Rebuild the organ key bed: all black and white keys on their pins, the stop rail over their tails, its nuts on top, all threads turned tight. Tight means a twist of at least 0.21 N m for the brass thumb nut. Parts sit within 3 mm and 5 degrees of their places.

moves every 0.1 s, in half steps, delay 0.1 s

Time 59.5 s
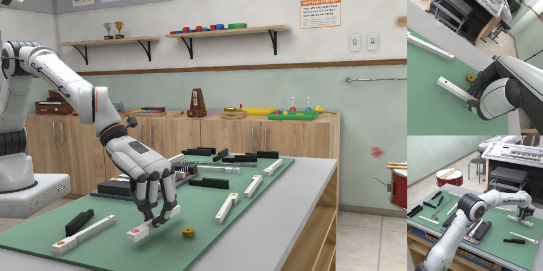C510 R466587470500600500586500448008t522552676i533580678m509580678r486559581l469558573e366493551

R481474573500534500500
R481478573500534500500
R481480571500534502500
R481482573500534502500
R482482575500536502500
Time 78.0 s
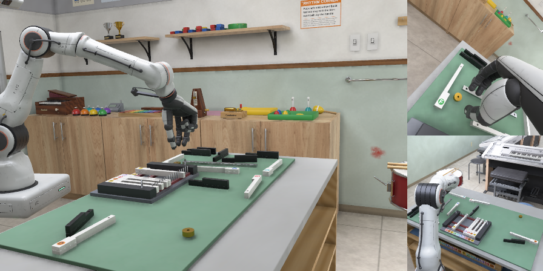C510 R472575625501600499543500590036t521538677i534595678m509595677r486557594l470555584e362478593

R545500610
R545498612501500498500
R545498610
R545498610
R544500607
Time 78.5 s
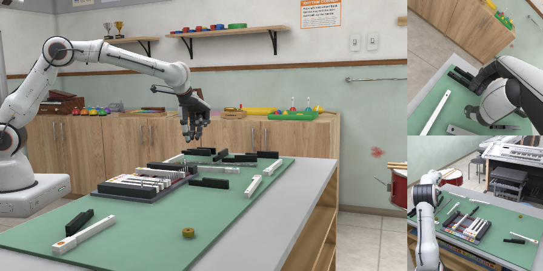C510 R485575656500600499543501590036t521538677i534595678m509595677r486557594l470555584e375486603

R542498601502500500500
R537498588
R527498567
R517498543
R509498518
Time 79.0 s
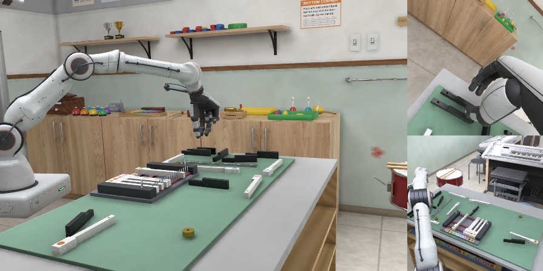C510 R494575679499600499543502590036t521538677i534595678m509595677r486557594l470555584e387499614

R502498501
hold
hold
hold
hold
R499498496
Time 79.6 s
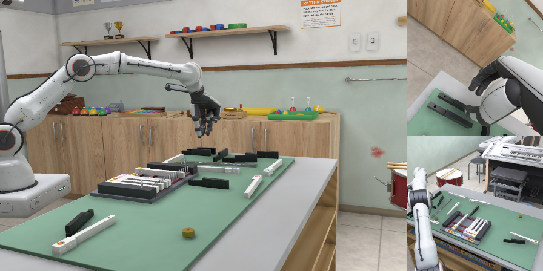C510 R495575681500600500543500590036t521538677i534595678m509595677r486557594l470555584e388500615

hold
hold
hold
R502498493500510500500
R509498485500524500500
R513496478500536500500
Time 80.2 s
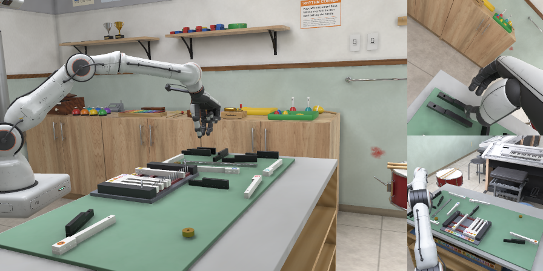C510 R496575680500600500546500589036t521538677i534595678m509595677r486557594l470555584e387500615

R518496473500546498500
R521496470500554498500
R523496467500560498500
R523496467500560498500
R523496469500558498500
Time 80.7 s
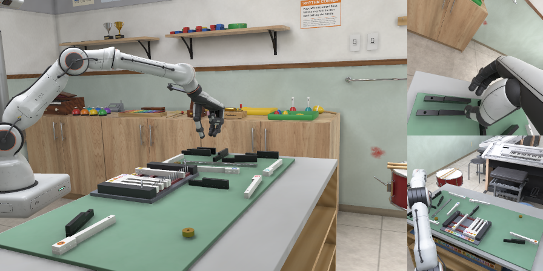C510 R501575673499600500580501560036t521538677i534595678m509595677r486557594l470555585e382494614

R521496470500558498500
R521496470498558499500
R523496467498558499500
R525498467498562499500
R525498467498562499500
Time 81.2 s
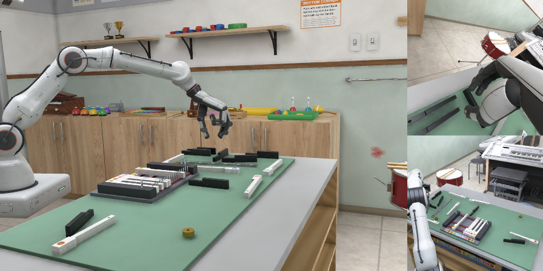C510 R508575664499600501600501509036t521538677i534595678m509595677r486557594l470555585e381494617

R523496467496558499500
R520498472496550499500
R514498480498538499500
R507498486498524500500
R502498493498512500500
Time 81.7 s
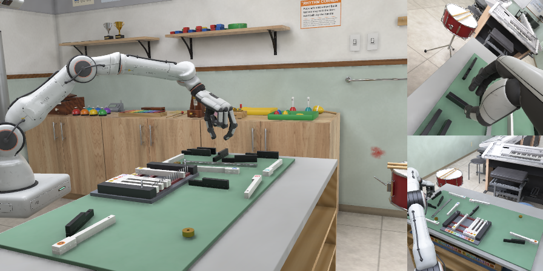C510 R514575657500600501592500461036t521538677i534595678m509595677r486557594l470555585e387502622

hold
R498498499
hold
hold
R499520502t500503500i500497500m500498500
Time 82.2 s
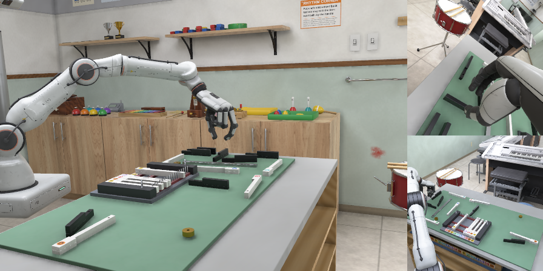C510 R514575656500600500590500456036t521538677i534595678m509595677r486557594l470555585e388504623

R500544506500498500500t500505500i500495500m500496500
R502560508i500495500
R501558506t500504500i500495500m500496500
R499546502t500504500i500495500m500496500
R498526500t500504500i500495500m500496500
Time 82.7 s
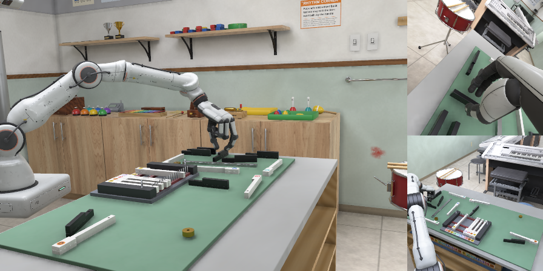C510 R515588658499600500590500457026t521543677i534589678m508590677r486557594l470555585e390507624

R498508499t500504500i500495500m500496500
Rt500504500i500495500m500496500
Rt500504500i500495500m500496500
Rt500504500i500495500m500496500
Rt500504500i500494500m500496500
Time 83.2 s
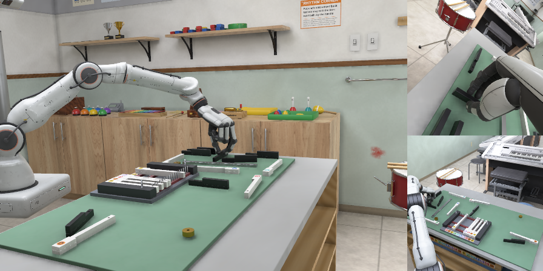C510 R515591658500600500590500457012t521549677i534581678m508584678r486557594l470555585e390507624

Rt500499500i500499500m500496501
Rm500496500
Rt500502499i500497499m501500500
Rt501511497i499493498m500498498r500501498l500501499
Rt502519495i498490497m500495497r500500496l501500496
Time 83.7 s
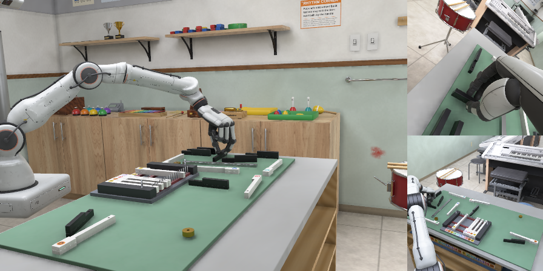C510 R515591658500600500590500457010t521548677i534579678m509580678r486557594l470555585e390507624

Rt502523493i497489496m499492496r500500496l501501496
Rt503521493r500500496l501501496
R498494499m499491496r500500496l501501496
R497482495r500501496
R493468487500496500500r500501496l500501497
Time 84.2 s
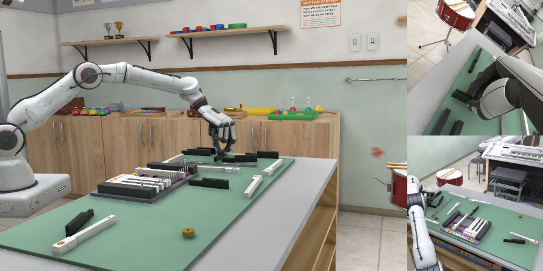C510 R515590658500600500590500457007t521552676i533578678m509581678r486557587l470557578e390507624

R479462466500488498500t503519494r500501496l500501497
R462462441501480498500
R448466418502470500500r500501496l500501497
R438468402502464500500
R434472395502462500500
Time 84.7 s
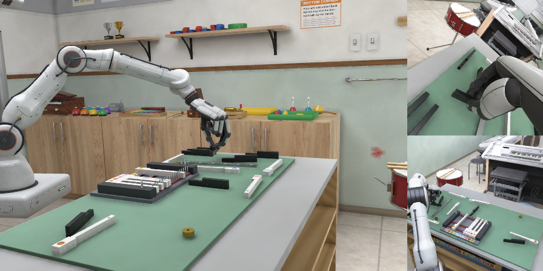C510 R507581644501600500597499475007t521552676i533578678m508581678r486558582l470558574e380493615

R435474399502464501500r499502498l500501499
R441480408502468501500
R448482418502472501500
R454484425502472501500
R455486427502472501500
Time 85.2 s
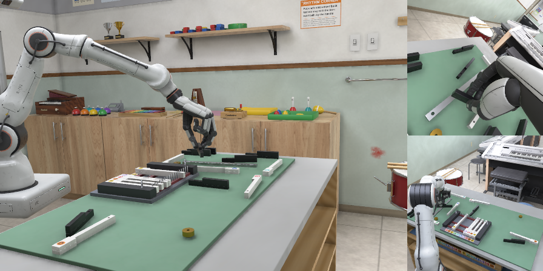C510 R491576620501600502600498505007t521552676i533578678m508581678r486560580l469560573e362478599

R454486425502474501500
R452486425502474501500
R451484422502472501500
R448484418502470501500
R444484411503466503500
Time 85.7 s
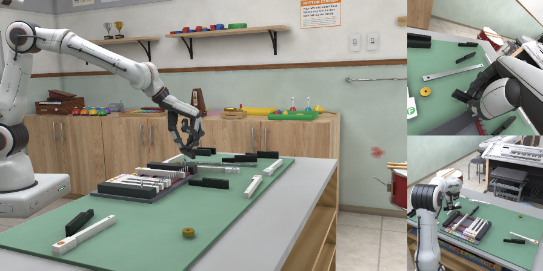C510 R479573599501600504595498531007t521552676i533578678m508581678r486560580l469560573e352474592

R438486402501462504500
R437486396503460503500
R435484397503460503500
R436486394503460505500
R434490395501462506500
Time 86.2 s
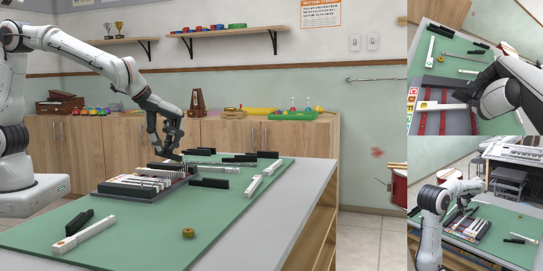C510 R462569573500600506578497562007t521552676i533578678m508581678r486560580l469560573e349473584

R434496395501462506500
R435502397501462506500
R447518414501468506500
R461534436501476506500
R477538465500484506500
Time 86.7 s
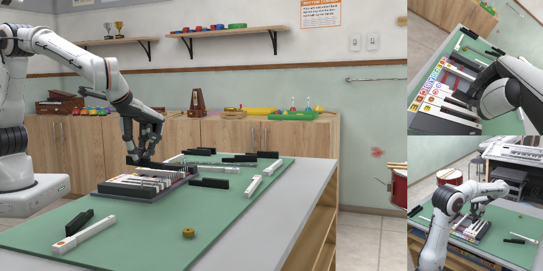C510 R446570547497600506555496584007t521552676i533578678m508581678r486560580l469560573e354477572

R490532486
R498520499
hold
hold
hold
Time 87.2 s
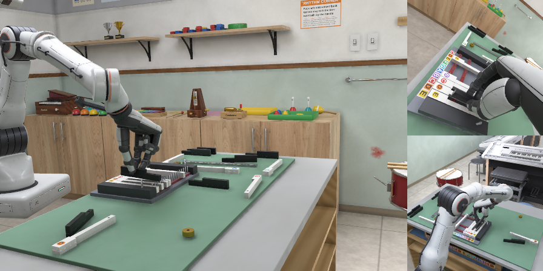C510 R444576544495600506551498586007t521552676i533578678m508581678r486560580l469560573e357480568

hold
hold
hold
R497498503
hold
R499498502
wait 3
R498500500500498502500
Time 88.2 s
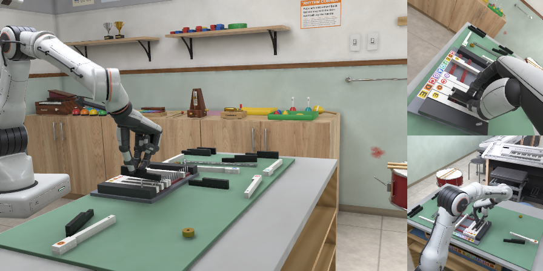C510 R444576544494600506551498586007t521552676i533578678m508581678r486560580l469560573e357480568

R498504500
R498506500500498502500
R498508500
R498508500
R498508500
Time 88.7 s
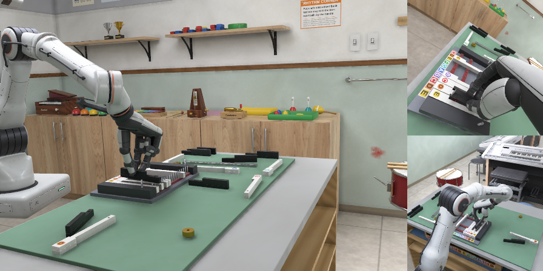C510 R444578544493600506549498587007t521552676i533578678m508581678r486560580l469560573e359481567

R498506500
R498508500
R498508500
R498508500
R498508500
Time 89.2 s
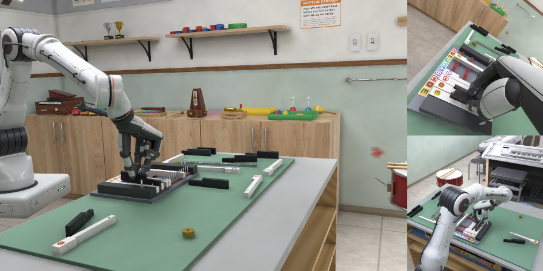C510 R444581544493600506549498587007t521552676i533578678m508581678r486560580l469560573e359481567

R498508500t504519494i498488495m500491495r500502499
R498508500
R496508501500500498500
R495506503496500493500
R495504503495500489500
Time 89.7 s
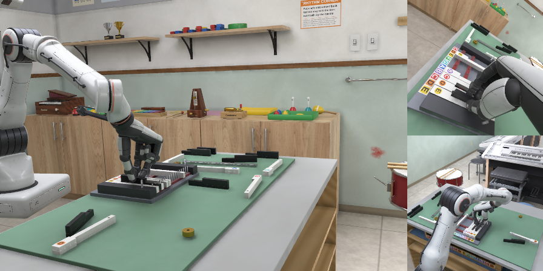C510 R444584544494600506549498587007t521551677i534578678m509580677r486561579l469560573e360482566

R493502504495500489500
R494504501496500491500
R494506501
R498498500500500500500
hold
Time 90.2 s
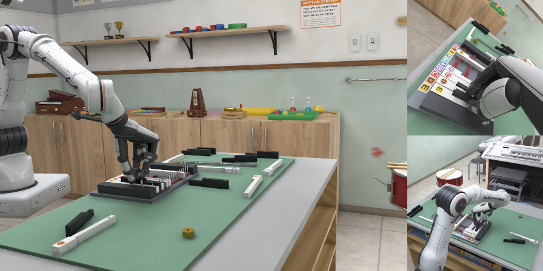C510 R443584545501600502549498587007t521551676i534578678m509580677r486561579l469560573e356479569

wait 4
Rt503515495i498491497m499493497
R496498501500500498500t501505499i499497499m500498499
Rt500499500i500501500m500501500
Rt500499500i500501500m500501500
Rt500498500i500502500m500502500
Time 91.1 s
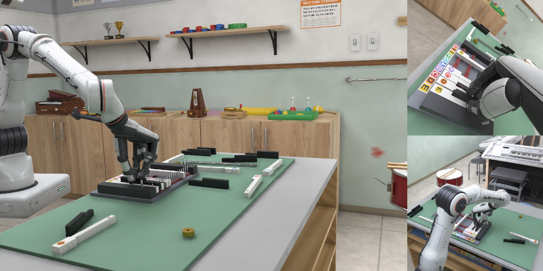C510 R443584545501600502549497587009t521550677i534579678m509581677r486561579l469560573e356479569

Rt500498500i500502500m500502500
Rt500496500i500506500m500505500r500499502l500499502
Rt500496500i500506500m500504500l500500504
Rt500496500r500497508l500498505
Rr500498505l501497508
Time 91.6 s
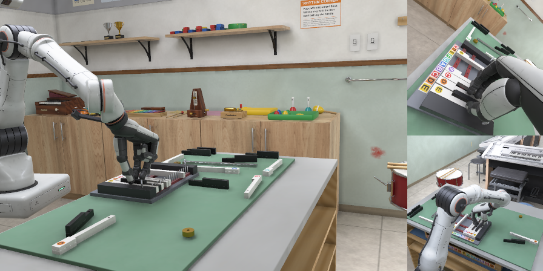C510 R443584545501600502549497587017t521547677i534585678m509586677r486560581l468559574e356479569

Rt500497500i499500500r500498509
R498494500t501497500r500499507l501500504
R498488500r500499506l501500502
R498476500l501500502
R498470500t500502501
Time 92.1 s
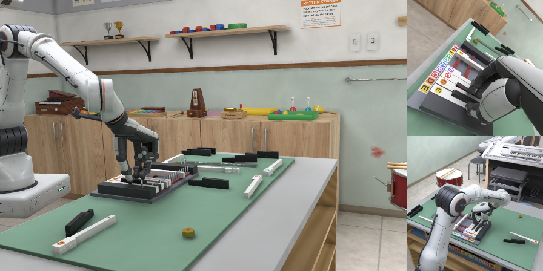C510 R443583545501600502549497587022t522544676i533586678m509587677r486557592l469557582e355479569

R498478500r500500501l500499501
R498492500t499503500l500499501
hold
hold
R498484492500504500500t500495500i500505500m500505501
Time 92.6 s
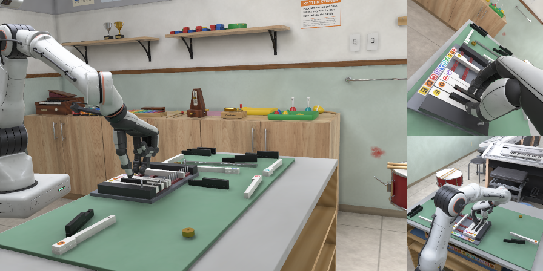C510 R443579544501600502549497587019t521547677i533586678m509587677r486557594l469555585e354478570

R495470479500512500500t500491500i500509500m500509501
R487474450500528500500
R480488422500544500500m500504500
R477498403500556500500
R475502393498562500500
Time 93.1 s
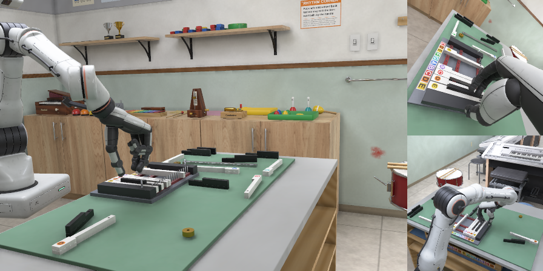C510 R441575531501600502570497572036t521538677i533595678m509595678r486557594l469555585e350477570

R474506389498564500500
R473506387496564501500
R473506387496564501500
R474504389496564501500
R474504389496564501500
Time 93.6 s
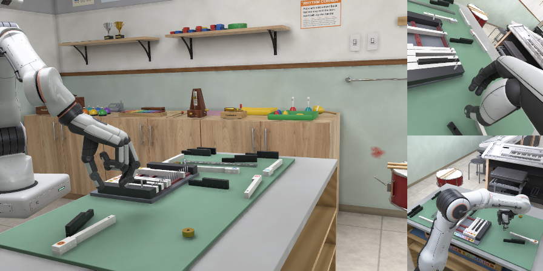C510 R434577501500600502598499520036t521538677i533595678m509595678r486557594l469555585e345476566

R474504391496562499500
R476504397496560499500
R478502406494554501500
R483500424494544501500
R490498445496532501500
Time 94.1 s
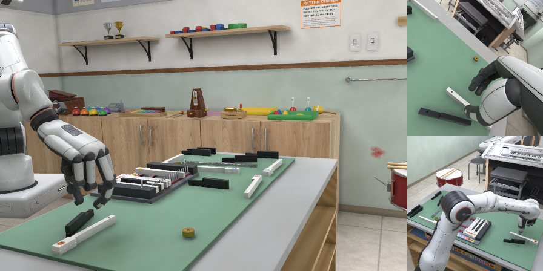C510 R428578474500600502594501466036t521538677i533595678m509595678r486557594l469555585e344478562

R495498472496518501500
R498498490
R498498500
hold
hold
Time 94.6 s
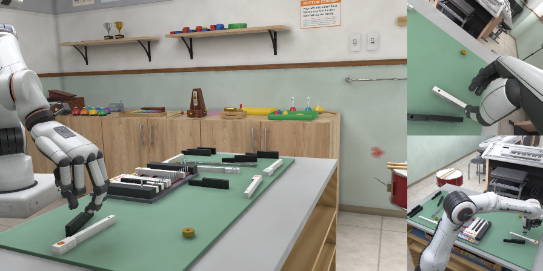C510 R427578468500600501590500455036t521538677i533595678m509595678r486557594l469555585e344478560

hold
hold
R501498504
hold
hold
hold
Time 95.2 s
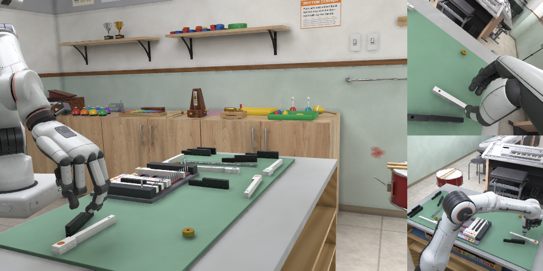C510 R427578468500600500590500456036t521538677i533595678m509595678r486557594l469555585e344478561

R498520500t500506500i500494500m500494500
R496544501
R496562501i500494500m500494500
R498562500t500503499i500498499m500498499
R499546502t501508498i500496499m500496498r500501497l501501497
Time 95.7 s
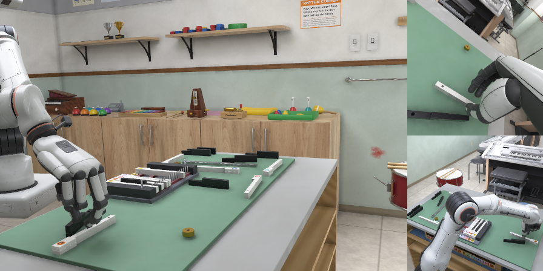C510 R427588468500600500590501456024t521544677i533589678m509589678r486557594l469555585e345480558

R499526502t501500500i500499500m500499500r499500500l501500500
R500508500t500503500i500497500m500497500r500500499l501500499
Rt500506499i499496499m499496499r500500496l500501497
Rt499498501i500501500m500501500r500500501l500500501
hold
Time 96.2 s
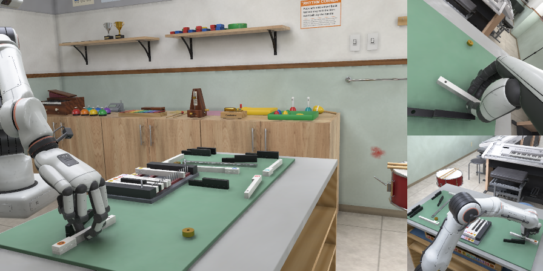C510 R427593468500600500590500456013t522550675i533584677m509584677r486557591l470556582e347481556

R499498502r500500503l500500503
Rt500502500i500498500m500498500r500500501l500500501
Rt500505500i500496500m500496500
Rt500506500i500496500m500496500
Rt500505500i500496500m500496500
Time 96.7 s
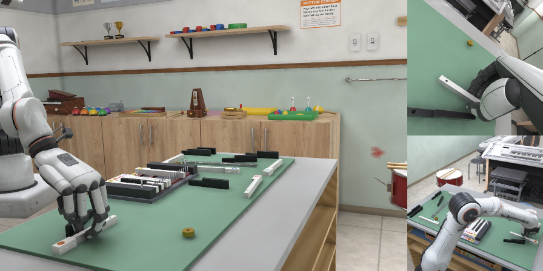C510 R427593468500600500590500456015t521549677i533585678m509585678r486557594l469556585e347481556

Rt500505500i500496500m500496500l501500500
Rt501500500i501500500m500495500
Rt501507498i500498499m500498499r500500499l501500499
Rt502515495i499495498m499496497r500500496l501500496
Rt502521493i498491497m499493496
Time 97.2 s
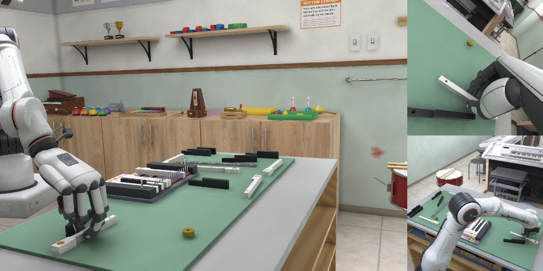C510 R427593468500600500590500456010t521551677i534583678m509582678r486557593l470555584e347481556

Rm499492496r500500496l501501496
Ri498490497m500491496r500500496l501501496
Rr500500496
Rr500501496l500501497
Rr500501496l500501497
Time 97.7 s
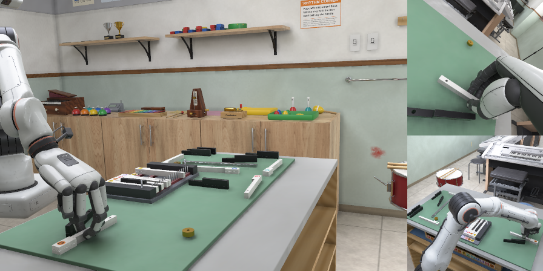C510 R427593468500600500590500456008t521553676i533582678m509582677r486557587l470557578e347481556

hold
Rr499501496l500501497
hold
R499496502
R500482502r500502498l500501498
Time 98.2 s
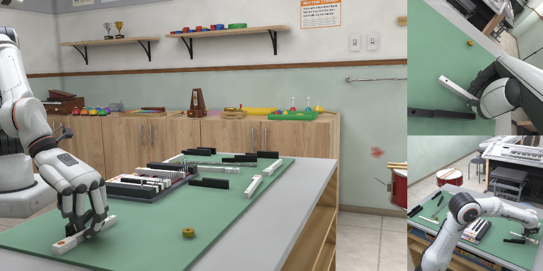C510 R427593468500600500590500456008t521553676i533582678m509582677r486558581l469558574e347481556

R501466506500502500500
R505446521500506500500
R510438541500514500500r499502499
R515448560500520498500
R518466572500526498500
